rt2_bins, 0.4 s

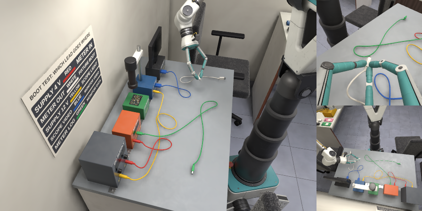R 285 -273 903, -13 73 -67, 96 -9 -27, 1, tips 0 -13 197, 3 2 200, -3 2 200. Base. Camera 624 592 1635, -12 -69 -71, -99 16 0

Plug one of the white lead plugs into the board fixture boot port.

0 147 143 130 124 160 80 182 128 128 128 128 128 128 128 128 128 128 128 128
